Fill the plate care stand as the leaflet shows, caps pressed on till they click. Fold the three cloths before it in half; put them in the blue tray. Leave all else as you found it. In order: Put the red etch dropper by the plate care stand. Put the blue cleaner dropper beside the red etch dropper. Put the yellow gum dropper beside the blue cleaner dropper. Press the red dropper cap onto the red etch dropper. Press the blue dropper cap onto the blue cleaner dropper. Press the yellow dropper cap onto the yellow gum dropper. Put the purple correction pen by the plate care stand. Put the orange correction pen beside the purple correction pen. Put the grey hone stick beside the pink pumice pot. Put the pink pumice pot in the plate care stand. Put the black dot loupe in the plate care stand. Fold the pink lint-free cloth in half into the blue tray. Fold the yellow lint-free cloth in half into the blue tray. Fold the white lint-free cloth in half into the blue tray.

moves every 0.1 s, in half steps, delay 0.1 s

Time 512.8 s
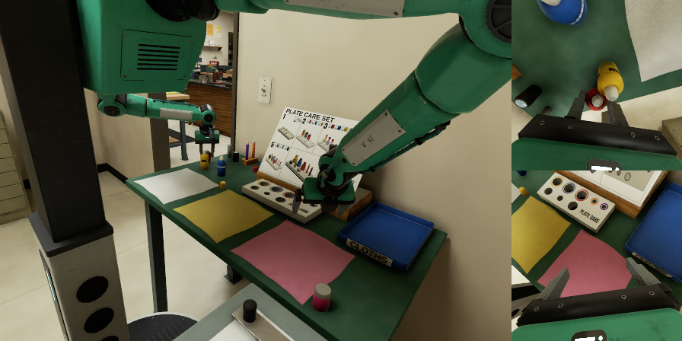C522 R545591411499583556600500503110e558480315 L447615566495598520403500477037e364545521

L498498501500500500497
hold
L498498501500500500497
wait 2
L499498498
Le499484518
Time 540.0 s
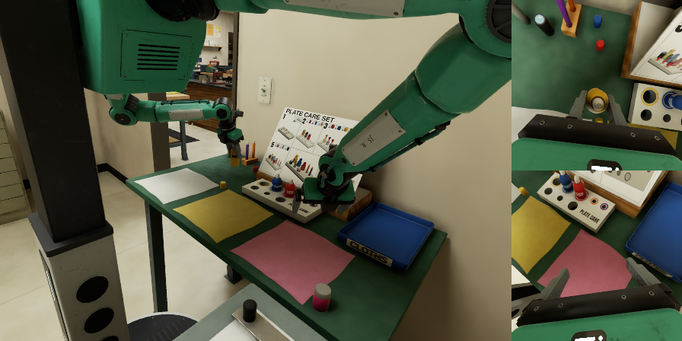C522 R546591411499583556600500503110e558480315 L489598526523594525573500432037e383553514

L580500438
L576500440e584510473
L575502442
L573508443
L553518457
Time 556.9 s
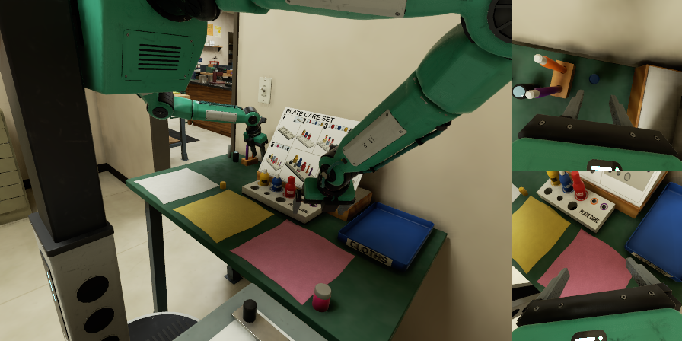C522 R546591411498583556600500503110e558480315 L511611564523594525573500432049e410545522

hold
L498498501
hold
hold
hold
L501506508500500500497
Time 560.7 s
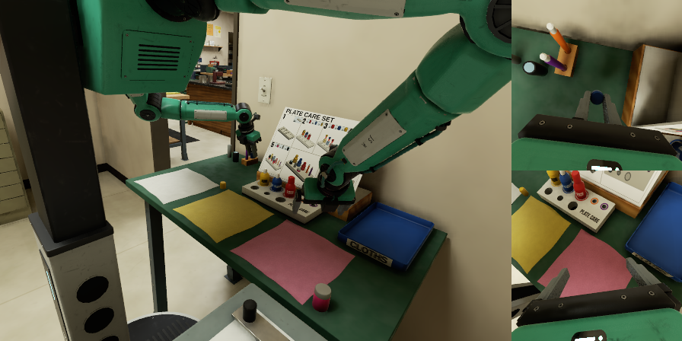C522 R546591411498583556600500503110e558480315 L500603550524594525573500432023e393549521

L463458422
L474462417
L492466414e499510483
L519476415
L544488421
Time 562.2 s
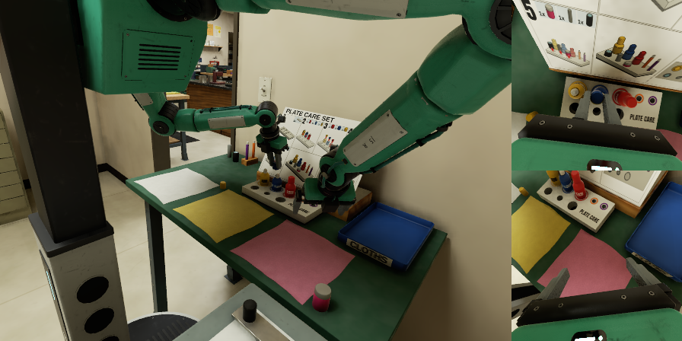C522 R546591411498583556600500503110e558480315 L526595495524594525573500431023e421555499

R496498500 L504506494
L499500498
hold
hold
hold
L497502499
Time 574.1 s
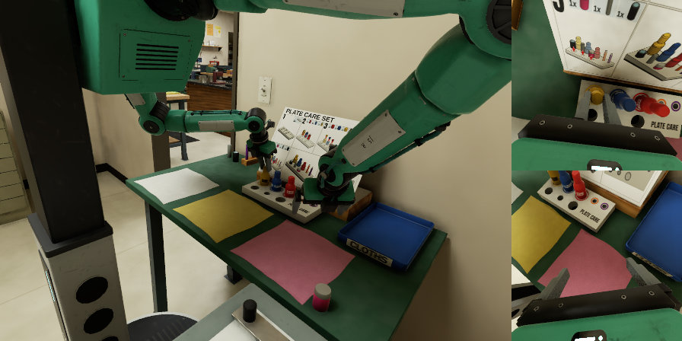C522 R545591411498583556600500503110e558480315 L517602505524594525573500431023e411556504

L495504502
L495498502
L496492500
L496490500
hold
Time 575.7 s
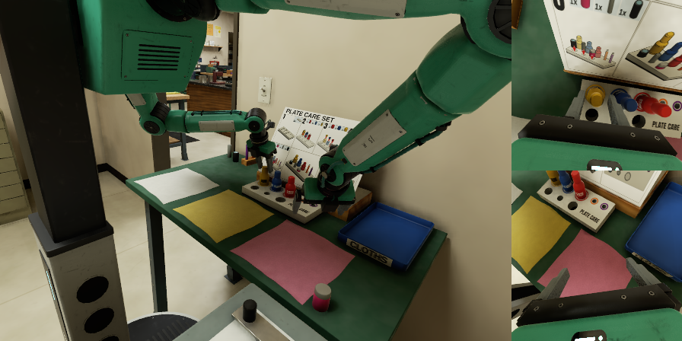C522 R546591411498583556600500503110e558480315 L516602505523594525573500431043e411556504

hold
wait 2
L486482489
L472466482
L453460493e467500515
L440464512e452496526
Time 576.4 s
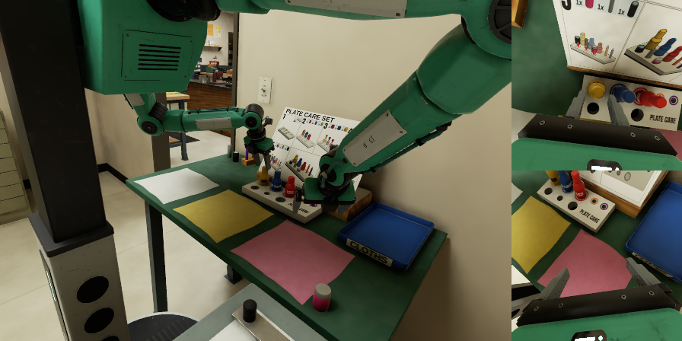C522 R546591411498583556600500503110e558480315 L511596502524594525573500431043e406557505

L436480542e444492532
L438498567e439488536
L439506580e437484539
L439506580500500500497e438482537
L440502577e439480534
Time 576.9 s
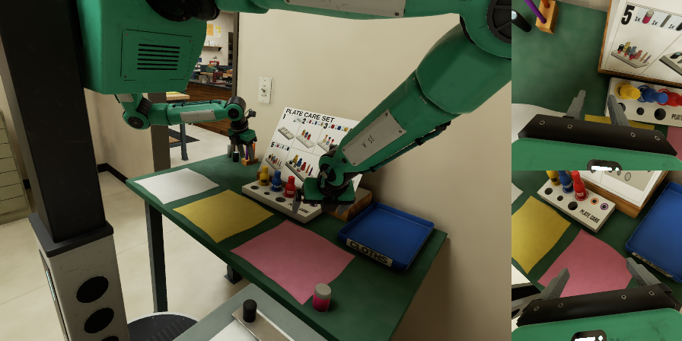C522 R546591411498583556600500503110e558480315 L494595519524594525573500431040e389553514

L440504577e440476533
L446506581e446474531
L455508586e458474528
L470512590e476476528
L487514593e494478527
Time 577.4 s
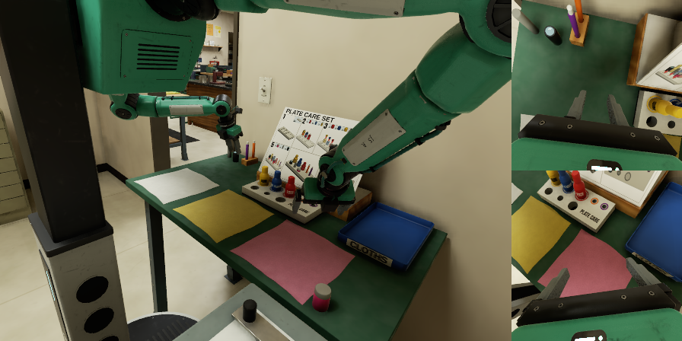C522 R545591411498583556600500503110e558480315 L482597542523594524573500431040e376546523

L500514594502498499500e512482523
L507516593
L517518582
L529516570
L532514551
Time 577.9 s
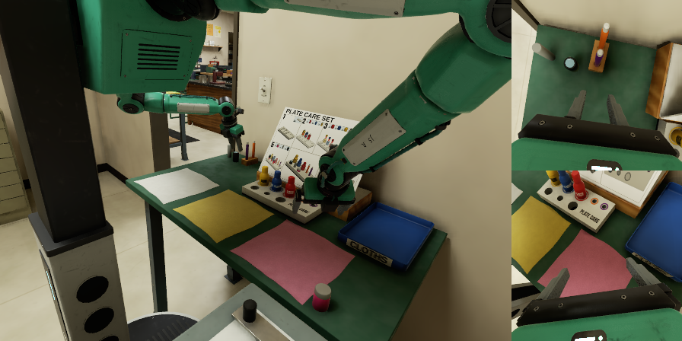C522 R546591411498583556600500503110e558480315 L484602564523594525573500432040e380543527

L526512534
L514506516
L504498505
L497498499
hold
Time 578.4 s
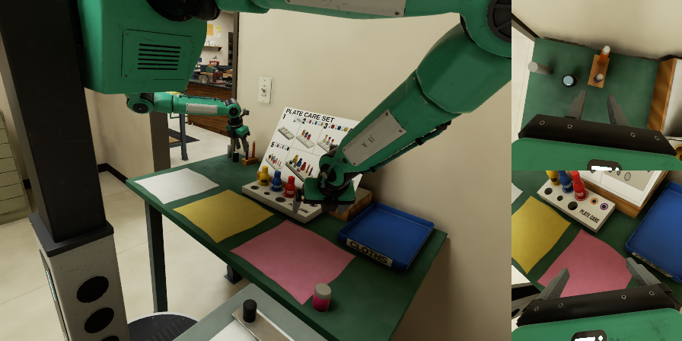C522 R546591411498583556600500503110e558480315 L490604571523594525573500432040e388542529

hold
hold
L503504507500500500497
L511508515
L516512521
L520514524499502498496
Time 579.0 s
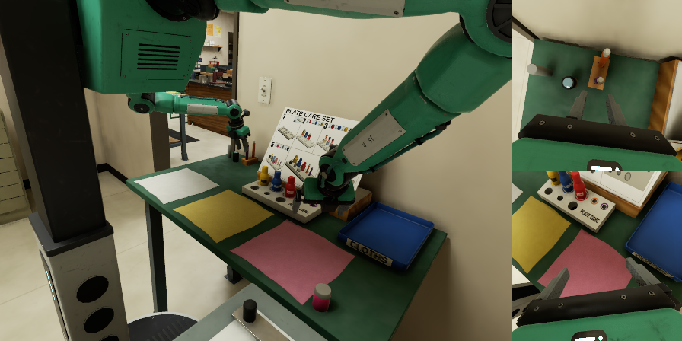C522 R545591411498583556600500503110e558480315 L491606573523594525573500432037e390542529

L517514523
L515512519500500500500
L512510517
L508508514
hold
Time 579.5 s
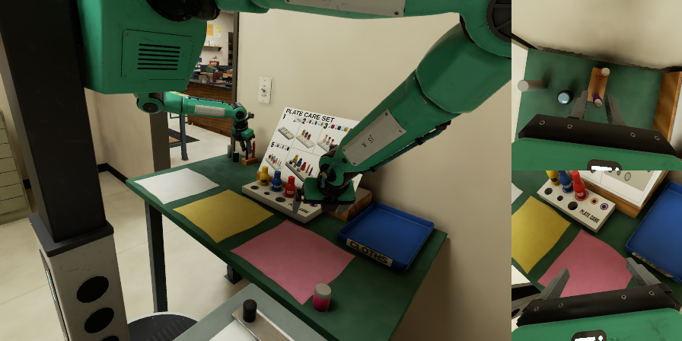C522 R546591411498583556600500503110e558480315 L496610578523594525573500431033e398541529

hold
hold
hold
hold
L498498501500500500494
hold
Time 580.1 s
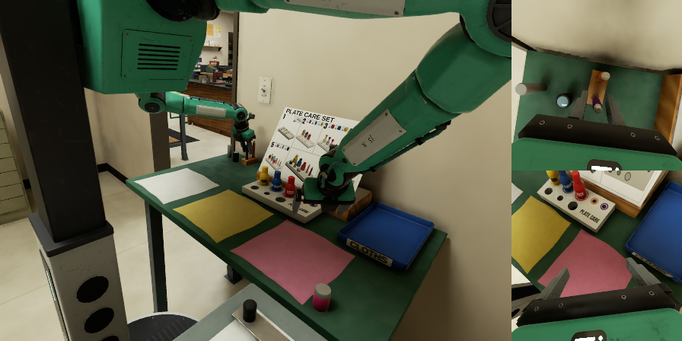C522 R546591411498583556600500503110e558480315 L497610579523594525573500431028e400541529

L497498499500500500494
hold
L496498500500500500494
hold
L498498501500500500494
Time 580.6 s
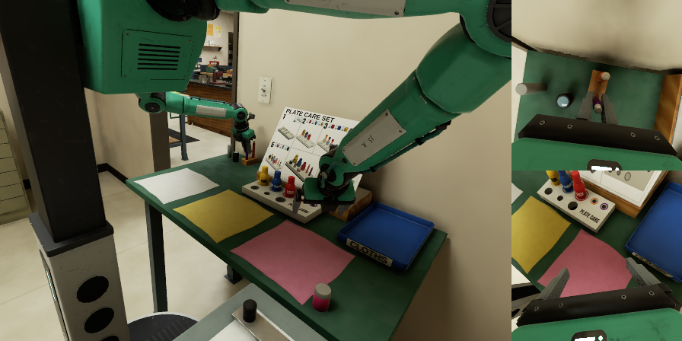C522 R546591411498583556600500503110e558480315 L496610579523594525573500431016e399541529

hold
L497498499499500498496
hold
L497500499500500500496
L498500501500500500504
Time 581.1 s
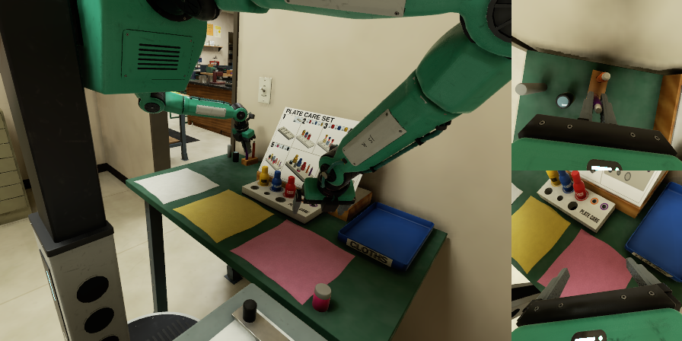C522 R546591411498583556600500503110e558480315 L497610579524594525573500431013e399541529

hold
hold
L497484499
L497468499
L497454499
L496448495
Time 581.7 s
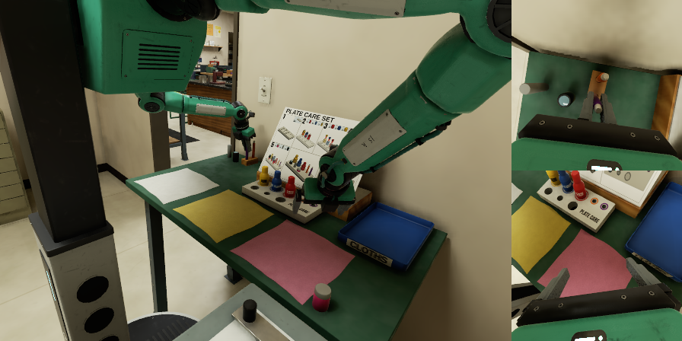C522 R546591411498583556600500503110e558480315 L497607579524594525573500431013e399541530

L492450477500502500500e482490513
L485458456500504500500
L477472429500506500500
L472484412500508500500
L470492404500508500500
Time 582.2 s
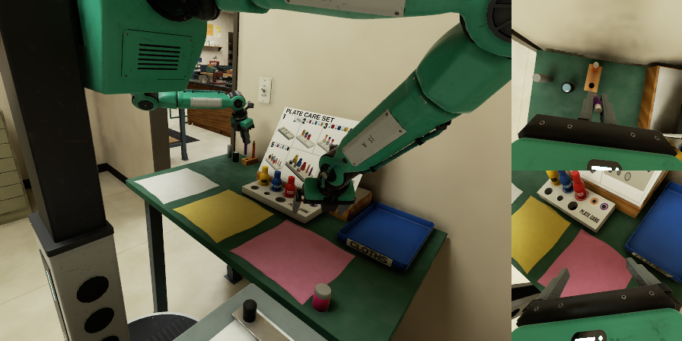C522 R546591411498583556600500503110e558480315 L494595570524594524571500430013e391540531

L472492403500508500500
L472492403500508500500
L472492403498508501500
L481494403498510501500
L496494403500510500500e499514483
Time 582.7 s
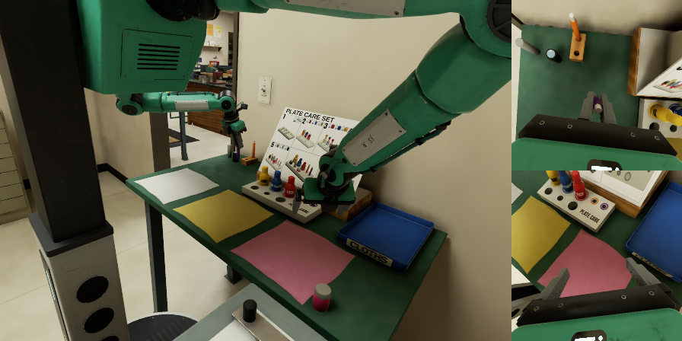C522 R546591411498583556600500503110e558480315 L487593544526594523565500424013e379545525

L524496411500510500500
L547500415500510500500
L558502419500510500500
L558500419500510500500
L556498420500510500500
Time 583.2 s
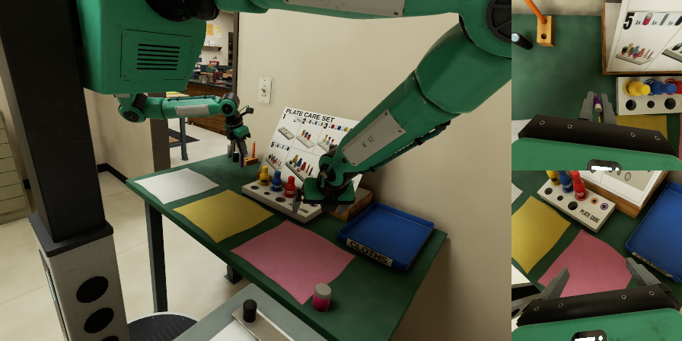C522 R546591411498583556600500503110e558480315 L495593520528594520558500418013e387550519

L558500419500510500500
L556500420500510500500e568510470
L555500418499510498500e568506470
L557500422499510498500
L558500419498510501500
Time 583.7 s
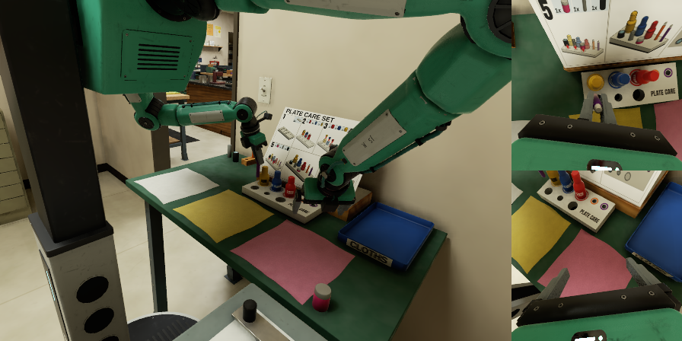C522 R546591411498583556600500503110e558480315 L513593495530594517549500413013e409554508

L556498420500510500500
L556498420499510498500
L556498420499510498500
L557500422500510500500
L564502432500508500500e573482457
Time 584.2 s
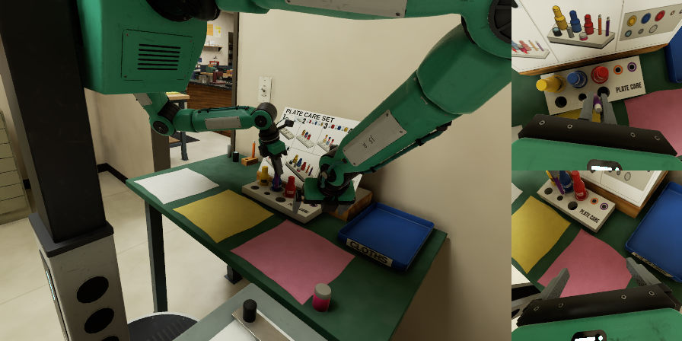C522 R546591411498583556600500503110e558480315 L528593475531594514542500409013e424554498

L574504445499506498500e576474459
L584506471499504498500e579468462
L588512491
L576516503e570458475
L556520508e559456495
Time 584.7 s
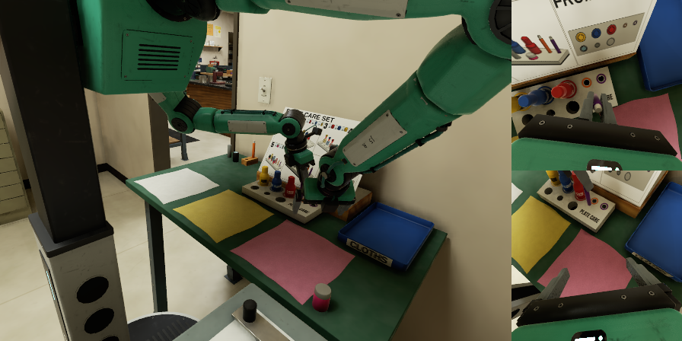C522 R546591411498583556600500503110e558480315 L553596464531594513537500407013e448545485

L533520509e540466506
L514516511e522480505
L503508507e512490501
hold
hold
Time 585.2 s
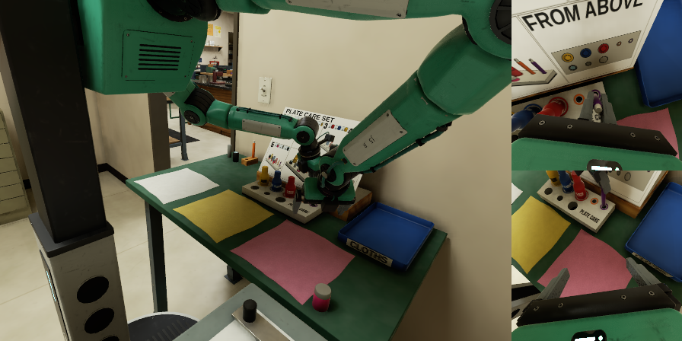C522 R546591411498583556600500503110e558480315 L560601466532594513537500407013e453540487

hold
hold
hold
L498500501
L500504500
L499508498
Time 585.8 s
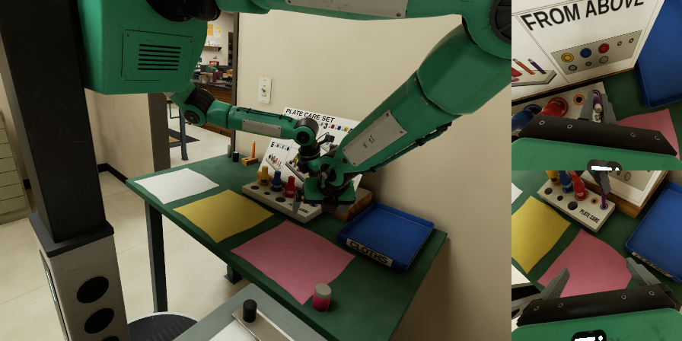C522 R546591411498583556600500503110e558480315 L560602466532594513537500407013e453540486

L497510499e510490502
L496514500e511488506
L496514502e510490502
L498518501e509494496
L497520499
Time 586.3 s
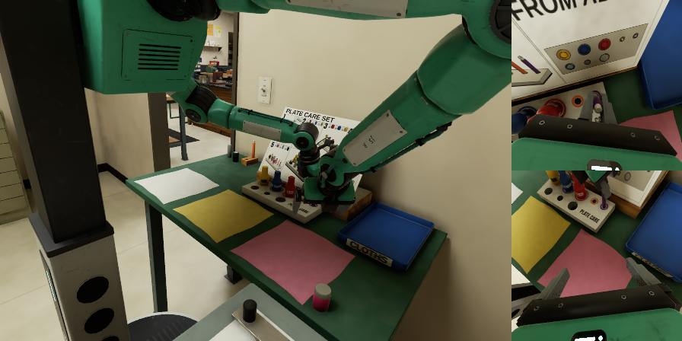C522 R546591411498583556600500503110e558480315 L560606465532594513537500407013e454539487

L497518499
L496514500e509494496
L496508500e509492500
hold
hold
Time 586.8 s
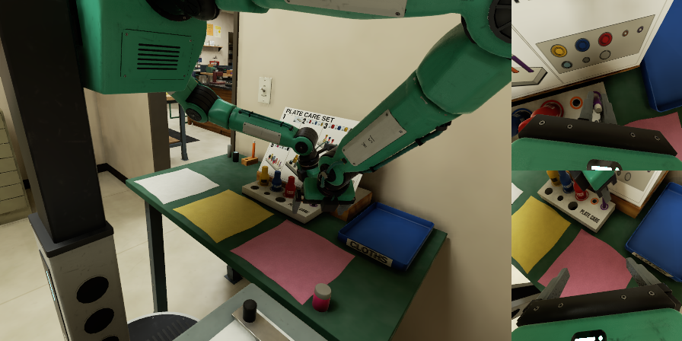C522 R545591411498583556600500503110e558480315 L560609465533594513537500407012e455538487

hold
L496504502
L496500502498500501519
hold
L496498500500500500500
hold
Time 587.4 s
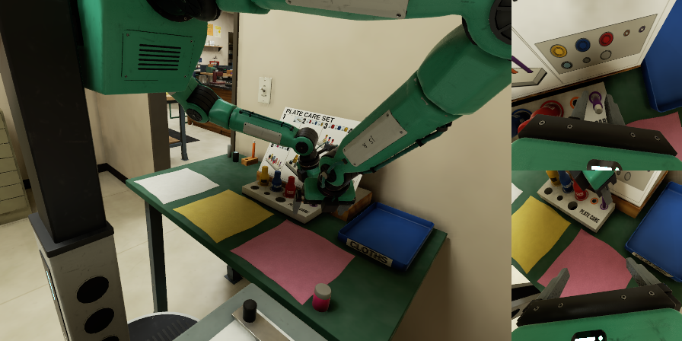C522 R546591411498583556600500503110e558480315 L560609465532594513537500407031e455538487

hold
hold
hold
L498498501
hold
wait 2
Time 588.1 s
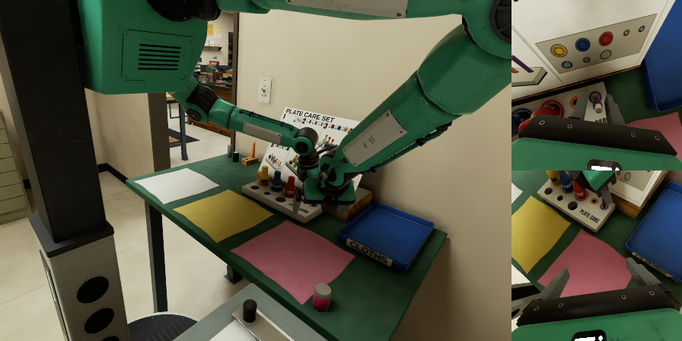C522 R546591411498583556600500503110e558480315 L560609465532594513537500407031e455538487

hold
L480482494
L460466485
L444454483
L433450488
L422456507
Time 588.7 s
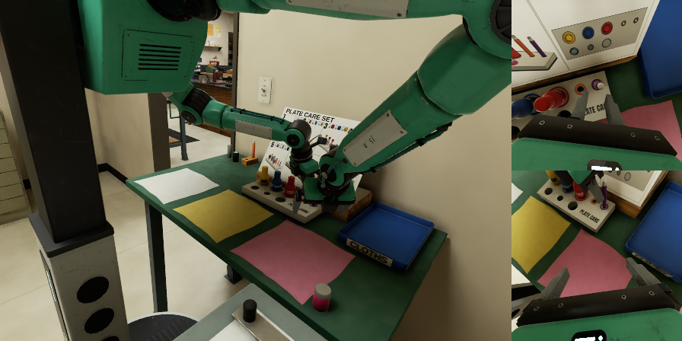C522 R546591411498583556600500503110e558480315 L549600462532594513537500407031e447542495

L416464527500500500503e439516560
L415472545e435510564
L415478555e432506563
L419486565501496502500e429504558
L425492573501492502500e430502553
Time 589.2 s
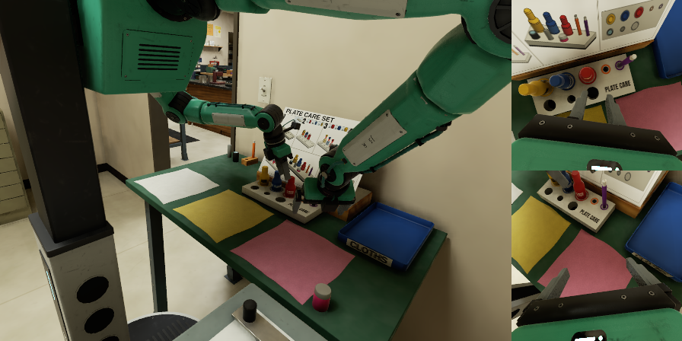C522 R546591411498583556600500503110e558480315 L527593474532594513538500407034e427545512

L432496579500488500500e432498548
L436502583500484500500e432496544
L440504586500482500500e434494538
L441504588500484500500e436490538
L442502585500484500500e437488535
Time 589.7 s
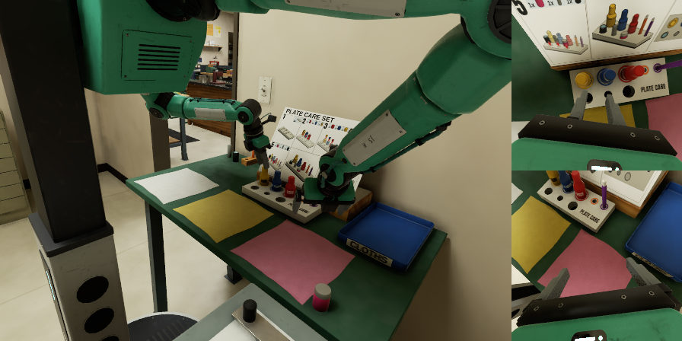C522 R546591411498583556600500503110e558480315 L512593495530594517549500413034e411545521

L440504586501482502500e437486530
L440504586500482500500e436484529
L440504586500484500500
L442504585500484500500
L442504585500484500500
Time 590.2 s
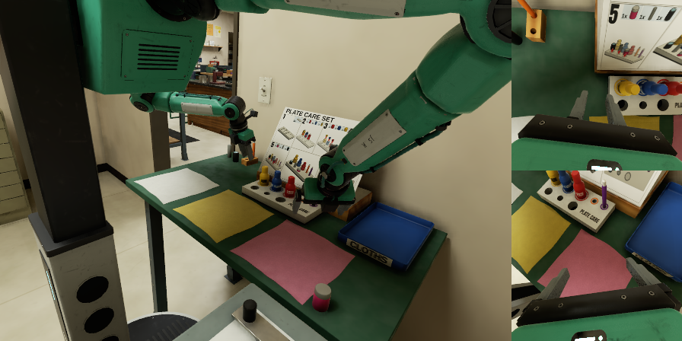C522 R546591411498583556600500503110e558480315 L495595521527594522563500423034e390540531

L443504587500484500500
L448504589500484500500e453474523
L465510592500488500500e472474521
L484514597500492500500e490480517
L506518596e513486514
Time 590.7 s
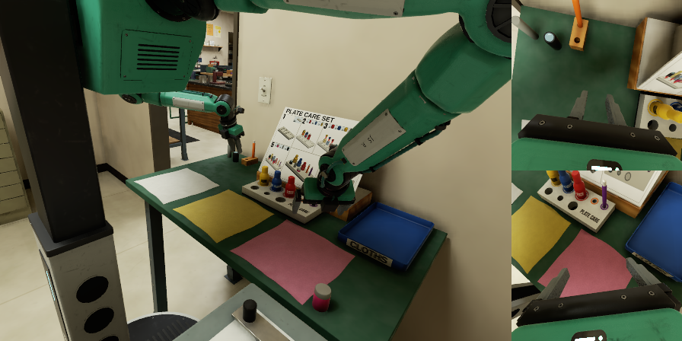C522 R545591411498583556600500503110e558480315 L484598546524594524572500431034e379534536

L518520595e529490511
L523520595e537492510
L523522591e545492508
L529520584
L536520570
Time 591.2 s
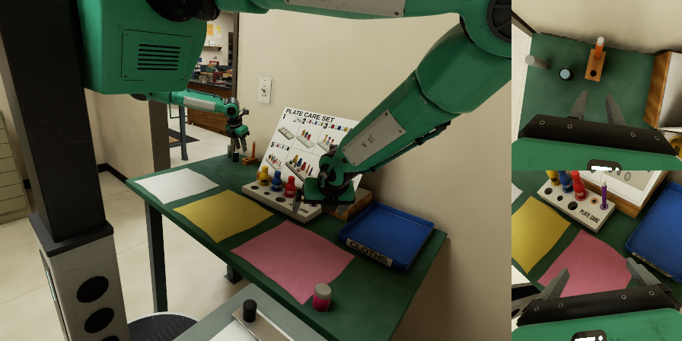C522 R546591411498583556600500503110e558480315 L491604571523594524573500431034e389531539

L534516552
L530512537
L516506517
hold
hold
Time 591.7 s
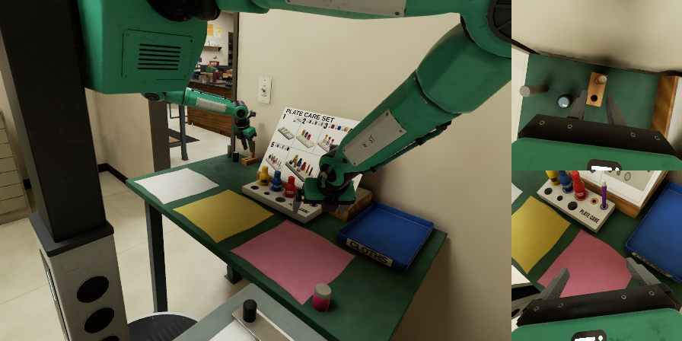C522 R546591411498583556600500503110e558480315 L498607580523594524573500431034e399531538

hold
hold
hold
L509502509
L517506519500498500497
L522508525
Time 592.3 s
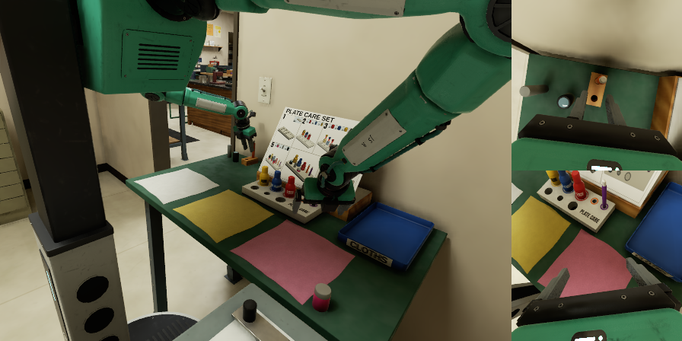C522 R545591411498583556600500503110e558480315 L499608581523594525573500431034e402531538

L522508525
L521506521
L514504516502500499500
L506500508
hold
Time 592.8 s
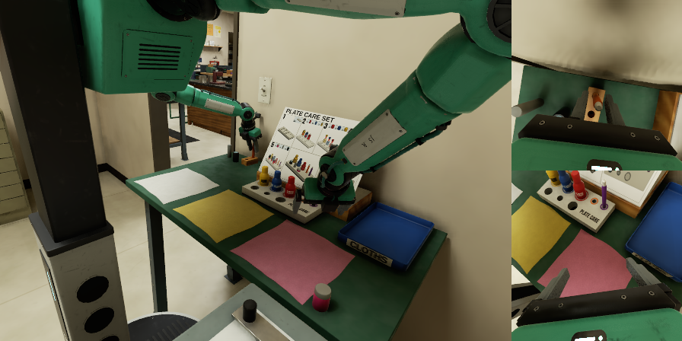C522 R546591411498583556600500503110e558480315 L504610587523594525573500432031e410530537

L497498499
hold
hold
L497498499500500500494
hold
L497498499500500500494
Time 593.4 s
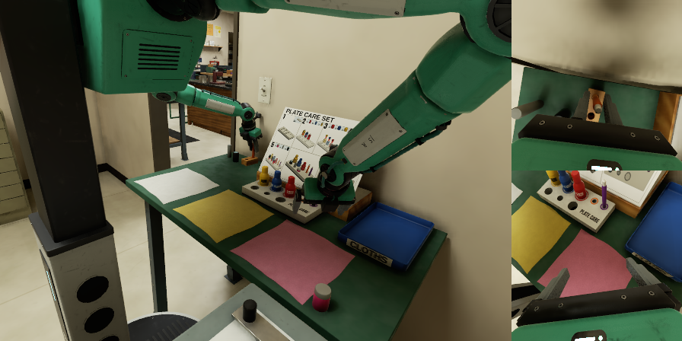C522 R546591411498583556600500503110e558480315 L505610587523594525573500432025e410530537

hold
L497498499500500500494
hold
L497498499500500500495
hold
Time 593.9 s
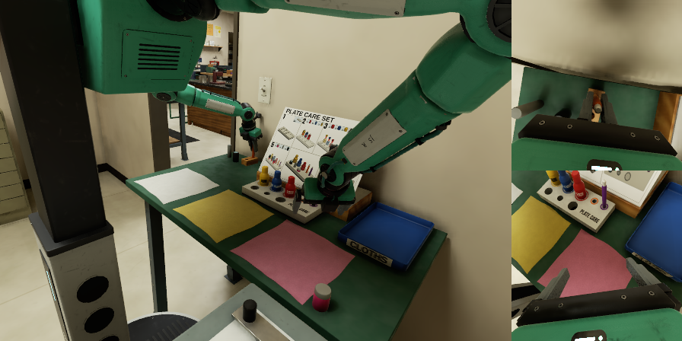C522 R546591411498583556600500503110e558480315 L505610587523594525573501432013e410530537

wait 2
L496498502499500498496
L496498502499500498504
hold
L497498499
hold
L497490499
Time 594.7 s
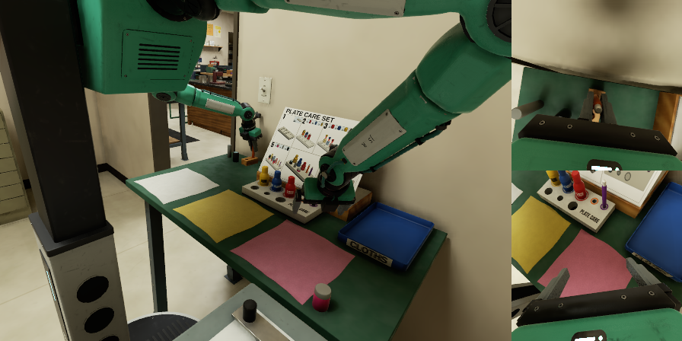C522 R546591411498583556600500503110e558480315 L504610587523594525573500432013e410530537

L497476499
L497462499
L497452499
L492448488e481484517
L486452469500502500500e468488517
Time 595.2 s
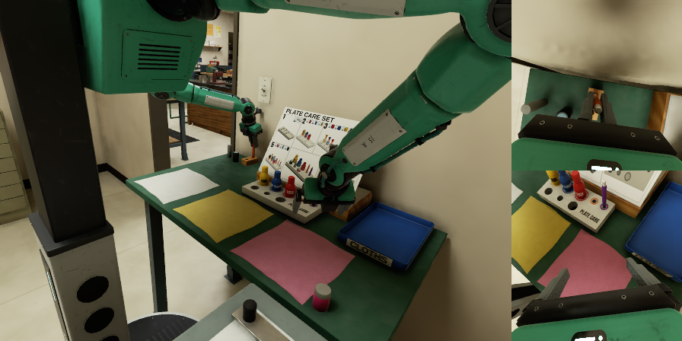C522 R546591411498583556600500503110e558480315 L505602587524594525573500432013e406527540

L475464445e456500509
L466480423500504500500e448510501
L462490410e446514496
L460492406498504501500e451514493
L462494405498504501500e455512492
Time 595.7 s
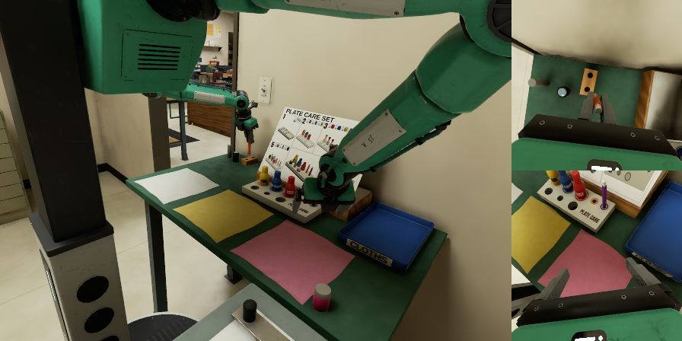C522 R545591411498583556600500503110e558480315 L497595568524594525571500430013e391529540

L461494408500504500500
L460494406500504500500
L460492406498504501500
L469494406498504501500
L487494407500506500500
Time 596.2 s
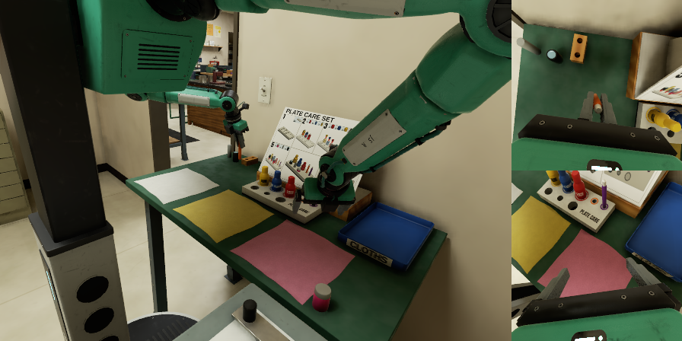C522 R545591411498583556600500503110e558480315 L487593543525594524569500427013e380533537

L511498407500506500500e523520483
L536500414500506500500e549524482
L551500418500508500500e564528476
L556500420500508500500e570528471
L555500418500506500500e573524467
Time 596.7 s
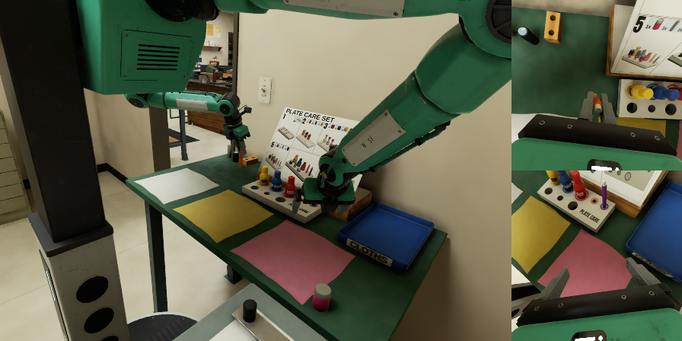C522 R546591411498583556600500503110e558480315 L493593521526594523564500423013e389539533

L555500418500506500500
L554500419500508500500
L554500419499508498500
L555500418499506498500
L555500418500506500500e575510458
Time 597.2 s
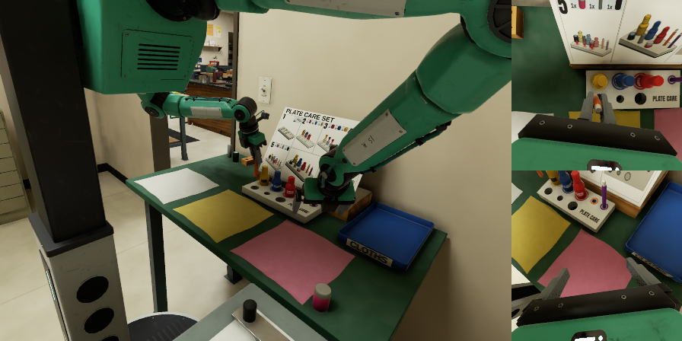C522 R546591411498583556600500503110e558480315 L511593496528594520559500419013e412546520

L554500419500506500500e573504458
L554500419499508498500
L559500426499508498500
L568502437500506500500
L580504458
